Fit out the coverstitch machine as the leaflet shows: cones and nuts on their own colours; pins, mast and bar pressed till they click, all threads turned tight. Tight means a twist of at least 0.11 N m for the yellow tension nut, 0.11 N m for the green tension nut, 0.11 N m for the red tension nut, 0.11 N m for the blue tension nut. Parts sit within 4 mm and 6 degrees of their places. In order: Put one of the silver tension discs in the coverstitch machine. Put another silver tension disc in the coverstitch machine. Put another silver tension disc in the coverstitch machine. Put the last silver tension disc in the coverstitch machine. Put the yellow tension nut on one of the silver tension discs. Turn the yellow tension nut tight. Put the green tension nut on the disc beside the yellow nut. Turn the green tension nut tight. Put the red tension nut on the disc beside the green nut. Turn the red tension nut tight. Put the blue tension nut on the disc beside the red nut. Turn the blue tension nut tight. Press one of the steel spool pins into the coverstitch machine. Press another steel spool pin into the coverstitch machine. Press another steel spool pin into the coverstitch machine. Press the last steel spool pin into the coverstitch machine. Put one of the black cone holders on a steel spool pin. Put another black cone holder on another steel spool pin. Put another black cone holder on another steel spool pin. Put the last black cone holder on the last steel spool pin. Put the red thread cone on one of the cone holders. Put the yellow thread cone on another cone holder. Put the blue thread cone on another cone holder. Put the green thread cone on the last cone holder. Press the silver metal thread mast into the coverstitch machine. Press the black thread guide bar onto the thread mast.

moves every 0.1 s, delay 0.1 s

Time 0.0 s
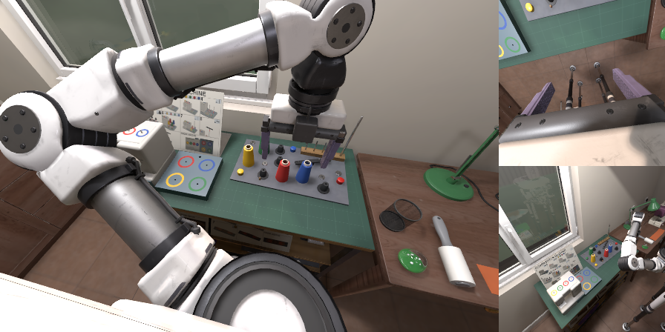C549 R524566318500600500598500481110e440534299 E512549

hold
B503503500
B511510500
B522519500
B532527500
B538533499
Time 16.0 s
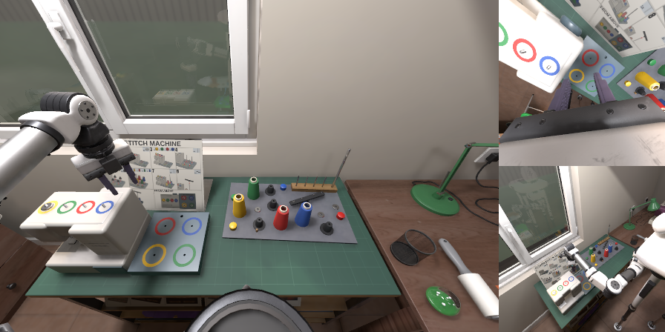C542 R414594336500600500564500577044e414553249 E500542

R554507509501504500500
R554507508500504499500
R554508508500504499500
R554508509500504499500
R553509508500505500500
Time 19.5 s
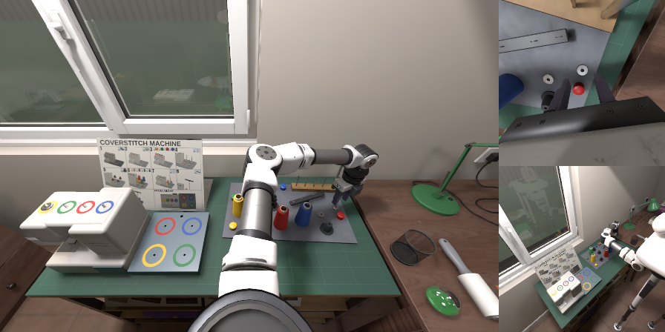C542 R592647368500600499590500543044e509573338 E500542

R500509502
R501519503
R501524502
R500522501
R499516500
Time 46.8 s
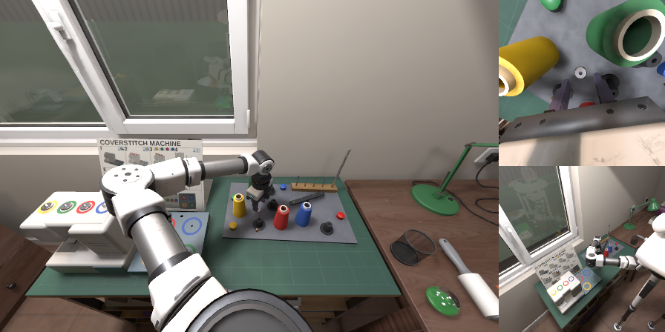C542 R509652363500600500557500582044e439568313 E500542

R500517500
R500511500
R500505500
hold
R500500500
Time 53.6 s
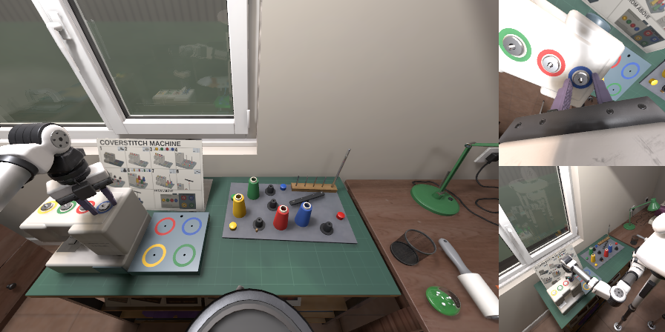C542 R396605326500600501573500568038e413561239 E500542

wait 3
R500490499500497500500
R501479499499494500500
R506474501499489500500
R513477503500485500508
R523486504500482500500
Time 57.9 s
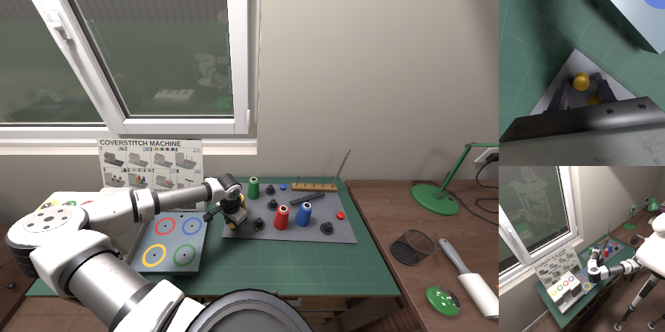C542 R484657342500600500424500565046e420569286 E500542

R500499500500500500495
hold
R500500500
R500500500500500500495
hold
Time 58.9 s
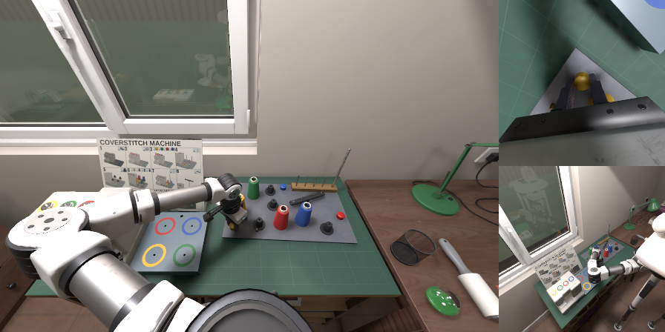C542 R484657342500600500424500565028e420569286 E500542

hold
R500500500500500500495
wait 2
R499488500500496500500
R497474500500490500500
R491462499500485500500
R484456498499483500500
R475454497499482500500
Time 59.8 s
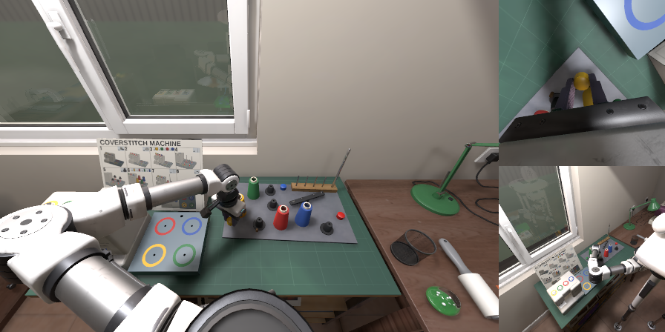C542 R481645342500600501415500552028e419564283 E500542

R467457496499481500500
R462460496500480500500
R459463496500481500500
R456466496500481500500
R454469495500481500500
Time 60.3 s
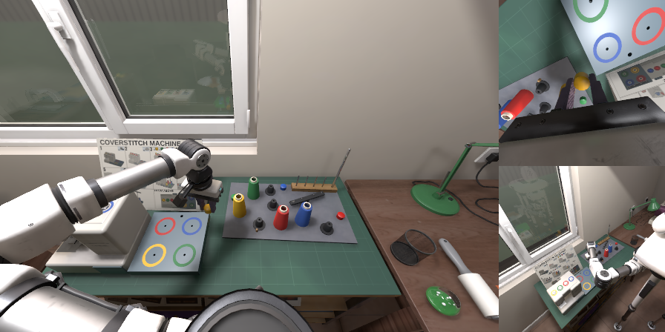C542 R463623340500600500402500520028e416552266 E500542

R453471495500481500500
R452472495499481500500
R451474495499481500500
R450476496500481501500
R449477495500481501500
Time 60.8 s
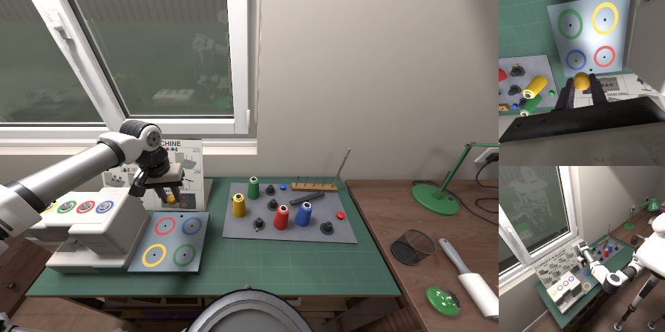C542 R437608336501600500401501484028e417545250 E500542

R449478495500481500500
R449480495500481500500
R448481495500481501500
R448482494499481501500
R447484494500481500500
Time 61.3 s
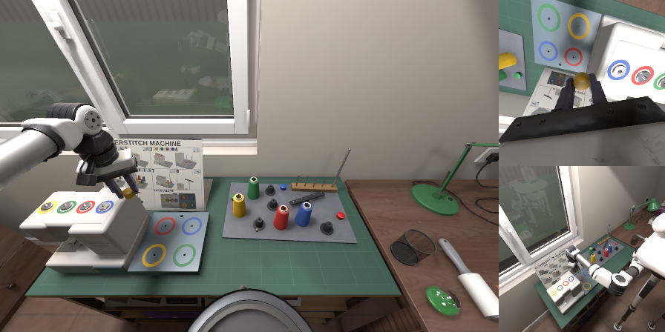C542 R410597333500600500413500451028e418541244 E500542

R447486495500481500500
R446487495500481501500
R446489495500481501500
R445492495500480501500
R445496495499481501500
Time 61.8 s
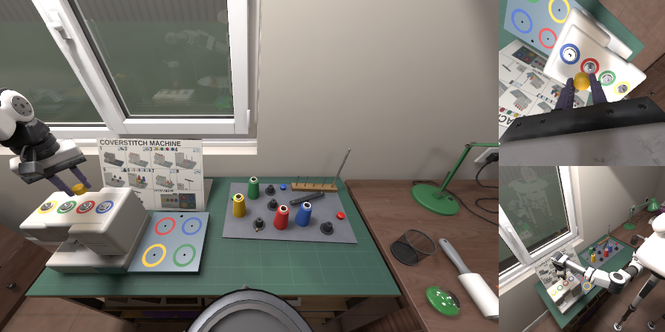C542 R381590329501600500436501424028e418540247 E500542

R446500495499481501500
R450509495500481501500
R457516496500481501500
R471520498500481501500
R485520500500478501500
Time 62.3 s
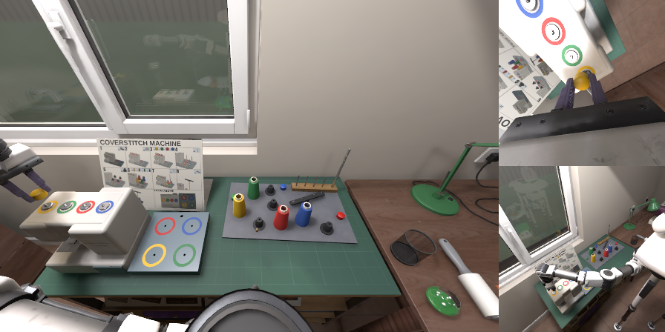C542 R356593326501600500466500406028e417546260 E500542

R494513500499466501500
R499505501499452500500
R501501501500445500500
R501500500500444500500
R500500500500443500500
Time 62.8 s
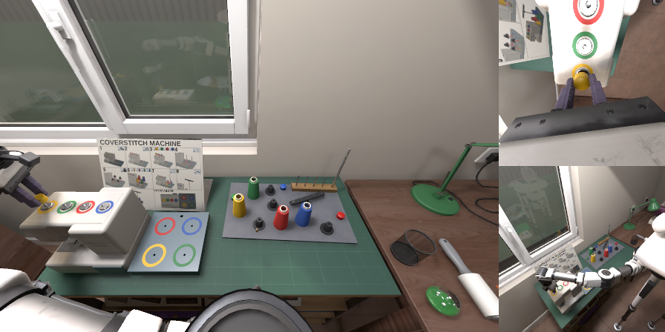C542 R354597326500600500542500409028e417548262 E500542

R500500500499443500500
R500500501499444499500
R500500500500444499500
R500500500500443500500
R500500499499446500500
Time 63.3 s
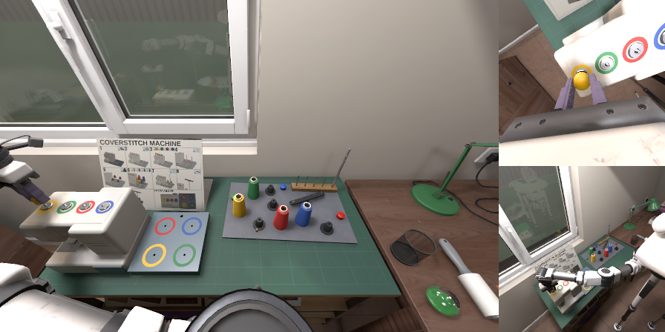C542 R354597326500600500599500490028e417546263 E500542

R501500501499466500500
hold
R500499500500498500500
hold
hold
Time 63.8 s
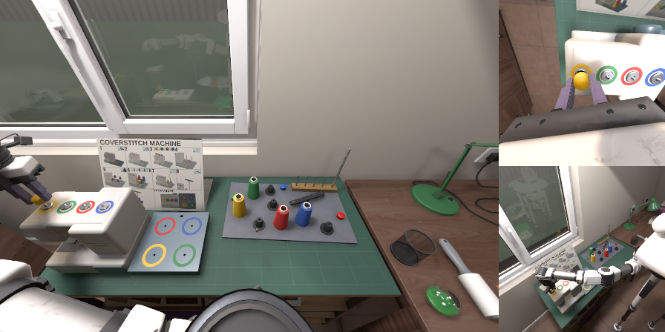C542 R354597326500600500595500530028e418545264 E500542

R499506499
R499511498
R499512499
R500509500
hold
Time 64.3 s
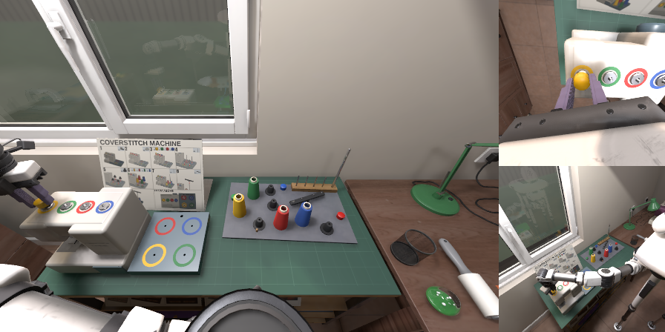C542 R353601326500600500595500530028e417546263 E500542

hold
R500502500500522500492
R500502500501544500500
R500502500501553500500
R500502500501554500500
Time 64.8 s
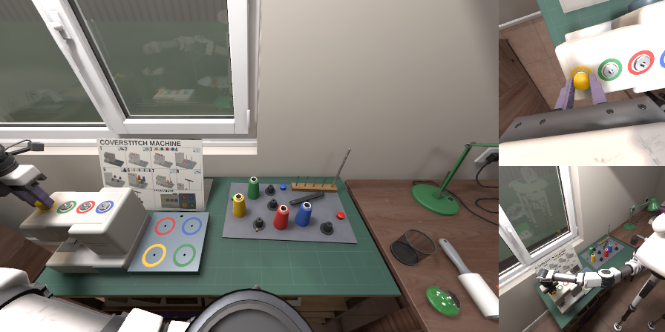C542 R353601326500600500600500491028e417547262 E500542

R500502500500555500500
R500502500500555500500
R500502500500554500500
R500502500501554500500
R500502500501555500500
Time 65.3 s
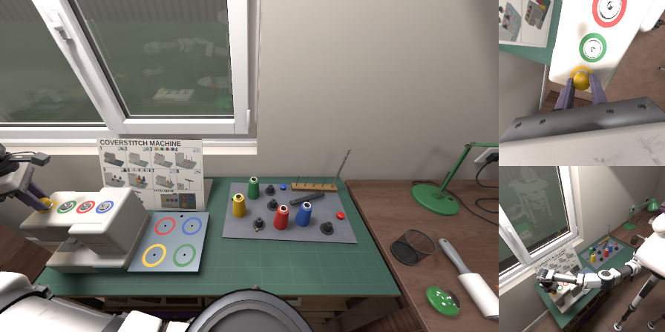C542 R353601326500600500547500412028e416549262 E500542

R500502500501555500500
R500502500501554500500
R500502499501554500500
R500502499501555500500
R500502499501555499500
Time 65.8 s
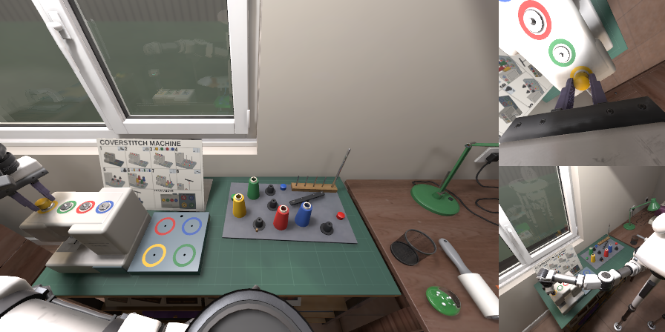C542 R353601326499600499452499412028e416551261 E500542

R500502499501554499500
R500502499501554499500
R500502499501554499500
R500501499500555499500
R500501499500555499500
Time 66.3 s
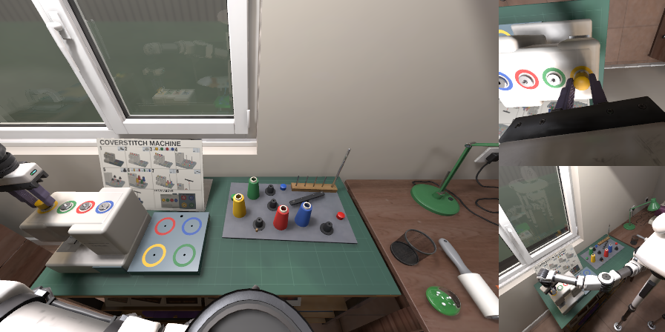C542 R353601326499600500400499491028e415553261 E500542

R500501499500554500500
R499501499500554500500
R499501499500554499500
R499501499501554500500
R499501499501554500500
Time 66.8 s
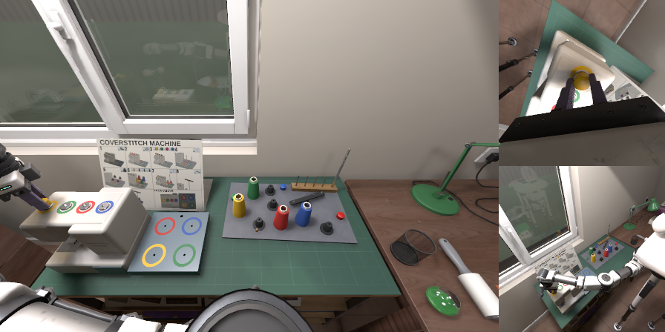C542 R353601326500600500438500579028e415555261 E500542

R499501499500554500500
R499501499500554500500
R499501499501554500500
R499501499501550500500
R499501499501532500500
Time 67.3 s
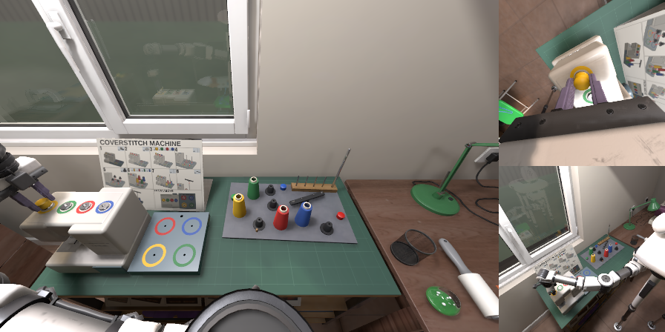C542 R354602326500600500531500595028e414556261 E500542

hold
hold
hold
R499501500500500500510
R499501500500500500508
hold
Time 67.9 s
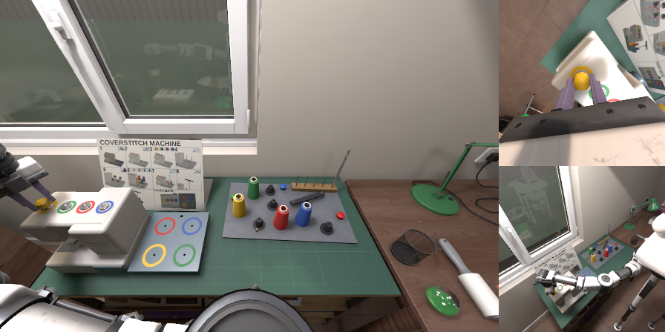C542 R353602326500600500549500587028e414556261 E500542

hold
hold
hold
R500499500500487500500
R500500500500465500500
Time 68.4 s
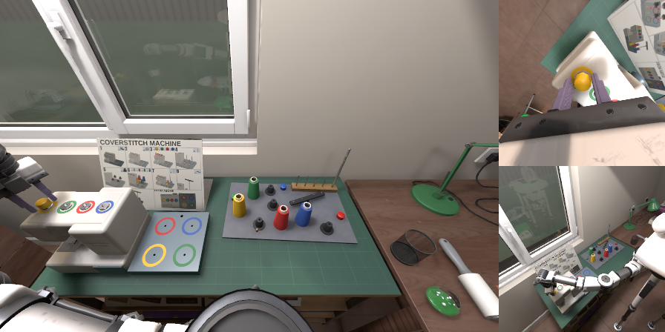C542 R353602326500600500547500588036e414557261 E500542

R500500500500449500500
R500500500500443500500
R500500500499443500500
R500500500499443500500
R500500500500443500500
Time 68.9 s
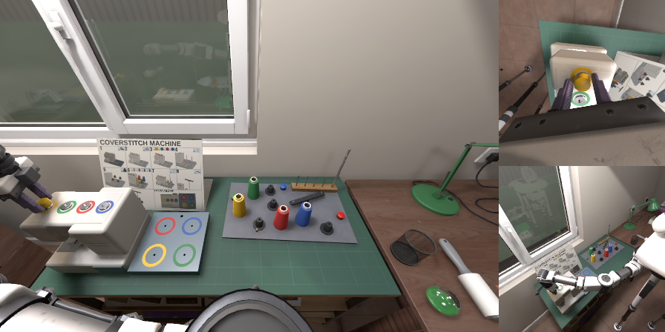C542 R353602326500600500457500590036e414556261 E500542

R500500500500443500500
R501500500500443500500
R501500501499443500500
R500500500499443500500
R500500500500443500500
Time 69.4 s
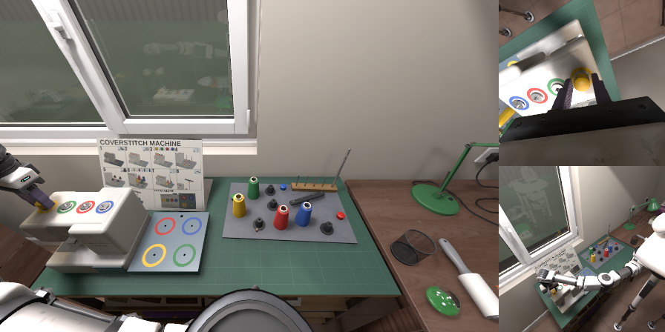C542 R353602326500600499400500508036e415554261 E500542

R500500499500443500500
R500500500500443500500
R500500501500443500500
R500500500500443500500
R500500500499443500500
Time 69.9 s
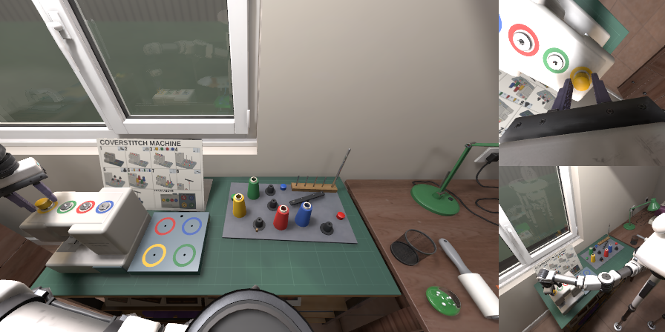C542 R353602326500600500443500418036e415553261 E500542

R500500500499443500500
R500500501500443500500
R500500499500443500500
R500500499500443500500
R500500500499443500500
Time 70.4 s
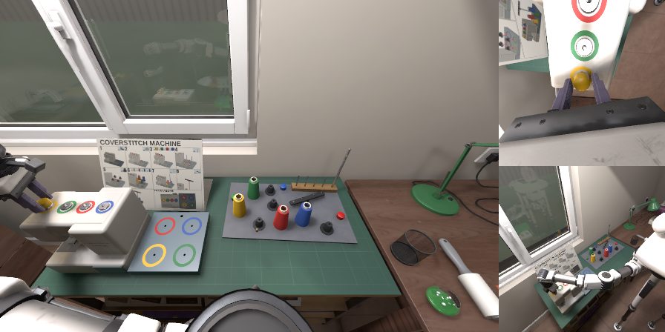C542 R353602326500600500543500410036e416551261 E500542

R500500500499455499500
R500500501500477500500
hold
hold
R500500500500501500493
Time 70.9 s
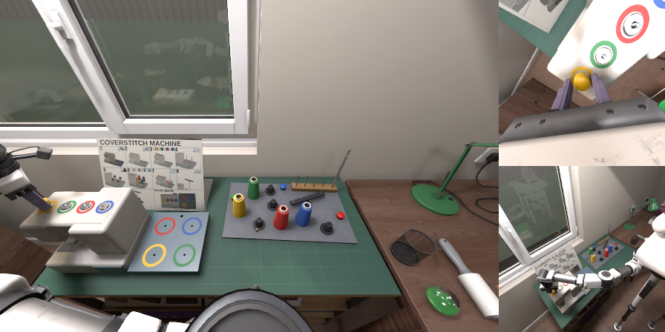C542 R353602326500600500582500443036e416550261 E500542

hold
hold
hold
R500500500500500500493
hold
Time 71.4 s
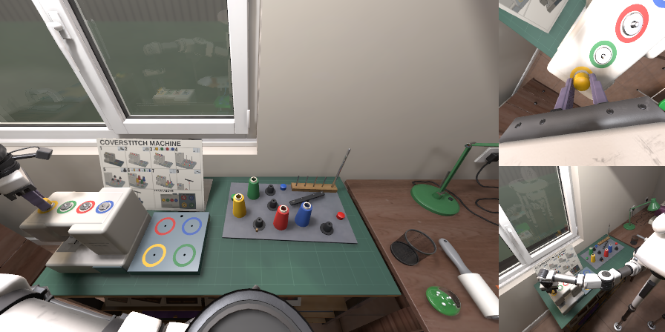C542 R353602326500600500582500442028e416550261 E500542

hold
hold
R500500500500512500493
R500500500500534500500
R500500500500551500500
R500500500501557500500
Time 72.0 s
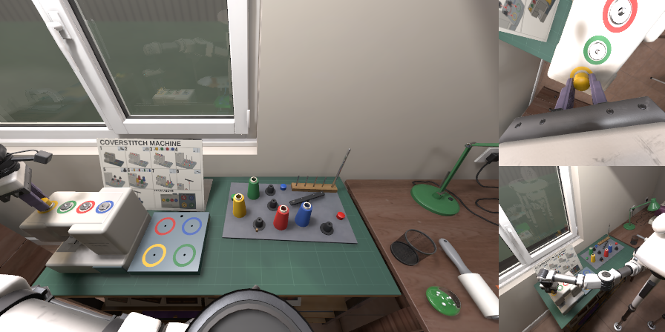C542 R353602326500600500559500419027e416550261 E500542

R500499500501557500500
R500499500501557500500
R500499500501557500500
R500499499501557500500
R500499499501557500500
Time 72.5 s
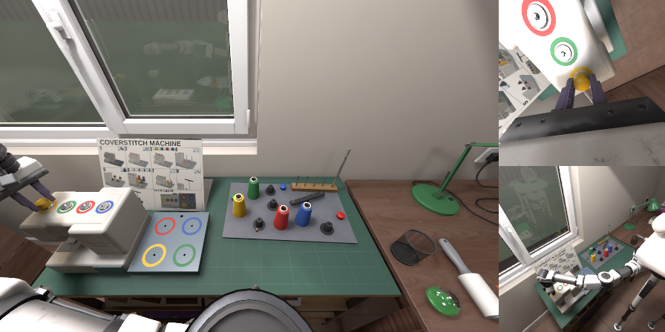C542 R353602326500600499460499408027e415552261 E500542

R500499499501557499500
R500499499501557499500
R500499499501557499500
R500499499501557499500
R500499499501557499500
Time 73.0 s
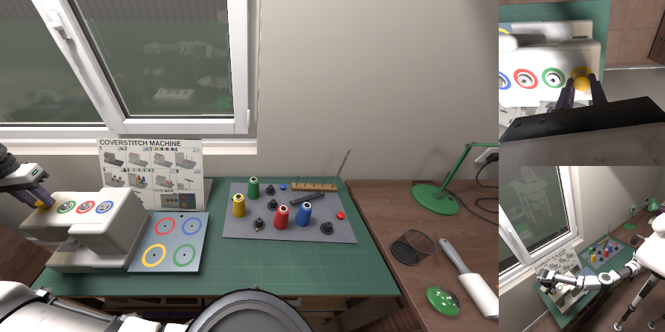C542 R353602326499600499401499489027e415554261 E500542

R500499499501557499500
R500499499501557499500
R499499499500557499500
R499499499500557500500
R499499499500557500500
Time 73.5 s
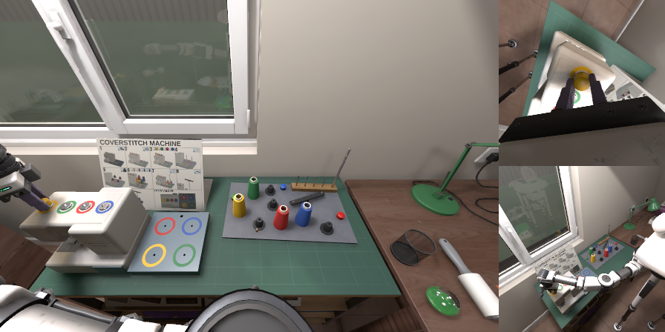C542 R353602326500600500441500581027e414556260 E500542

R499499499500557500500
R499499499500557500500
R499499499501557500500
R499499499501545500500
R499499499501522500500
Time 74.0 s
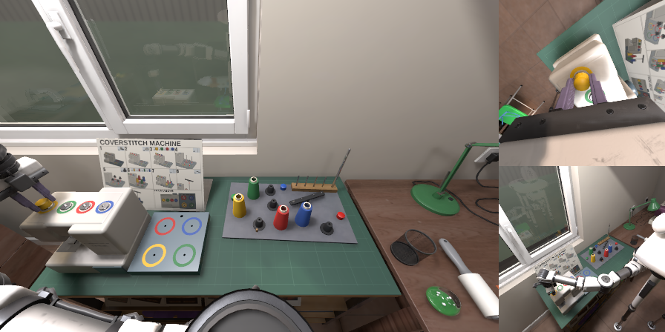C542 R354602326500600500539500592027e414557261 E500542

hold
hold
R499499500501500500510
R499499499501500500509
hold
hold
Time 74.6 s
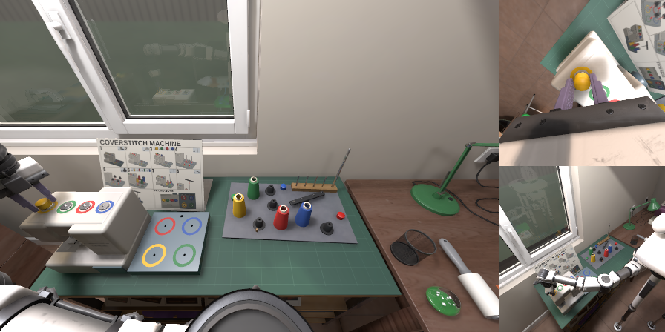C542 R353602325500600500549500587037e414557261 E500542

R501500501500496500500
R500500501500476500500
R500500501500455500500
R500500500499445500500
R500500500499444500500
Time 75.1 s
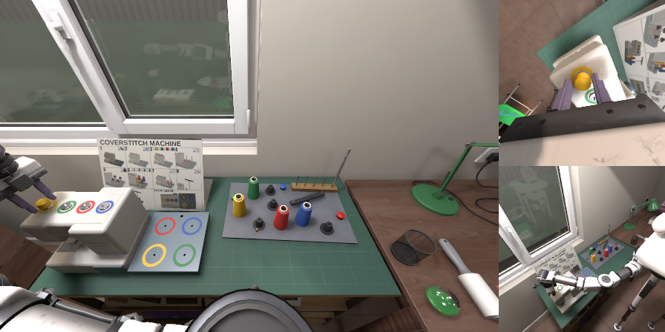C542 R353602326500600500518500598036e414557261 E500542

R500500500500443500500
R500500500500443500500
R500500500500443500500
R500500501500443500500
R500500500499443500500
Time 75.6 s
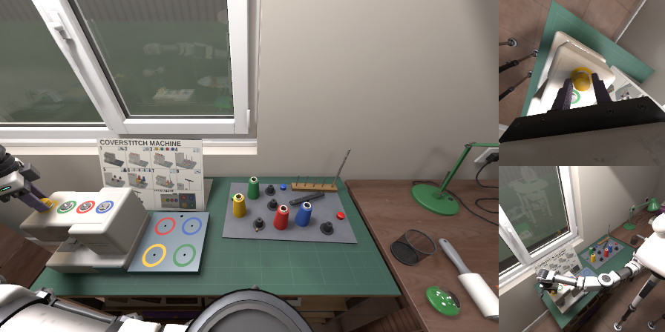C542 R353602326500600500424500565036e414555261 E500542

R500500500499443499500
R500500500500443500500
R500500499500443500500
R500500499500443500500
R500500500500443500500
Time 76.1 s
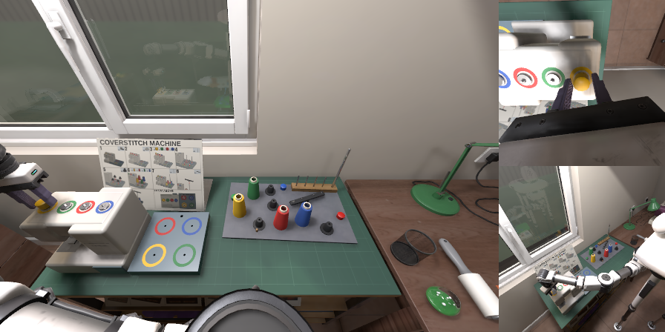C542 R353602325500600500406500467036e415554261 E500542

R500500501499443500500
R500500500499443500500
R500500500500443500500e501493500
R500500499500442500500
R500499500500442500500
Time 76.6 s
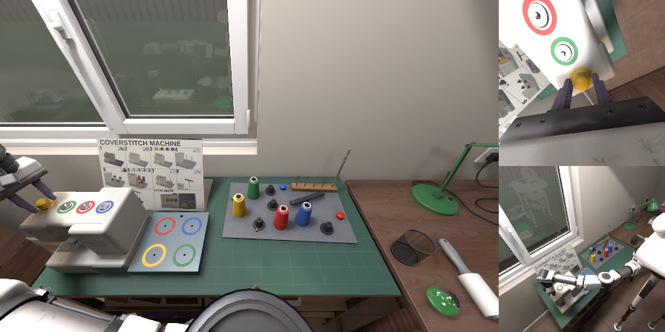C542 R353602325500600500481500402036e415552261 E500542

R500500501499443500500
R500500501499443500500
R500500500500447500500
R500500499500466500500
hold
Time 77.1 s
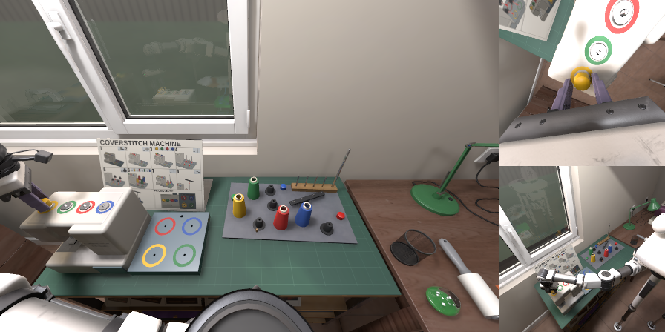C542 R353602326500600500575500434036e416550261 E500542

hold
R500500500500500500493
hold
hold
R500500500500500500493
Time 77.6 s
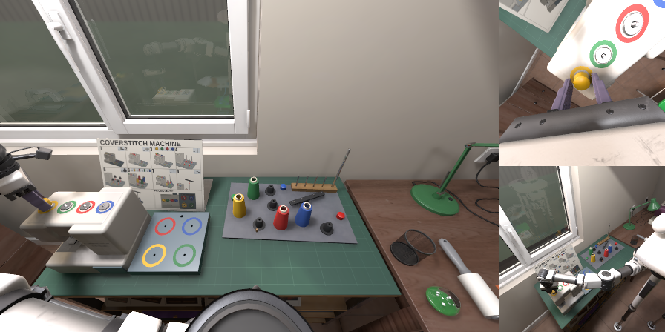C542 R353602326500600500582500443032e416550261 E500542

R500500500500500500493
hold
R500500500500504500500
R500500500500524500493
R500500500500545500500
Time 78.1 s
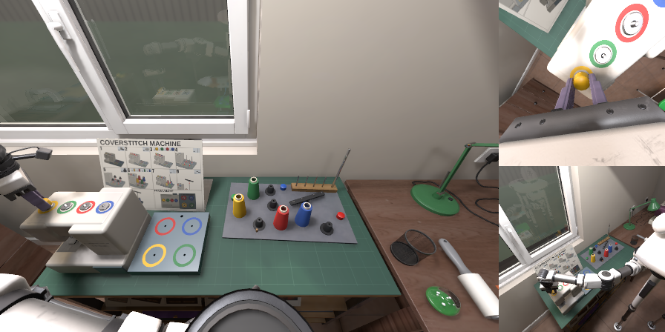C542 R353602325500600500581500441027e416550261 E500542

R500500500501555500500
R500500500501556500500
R500500500501557500500
R501500500501557500500
R501500500501557500500
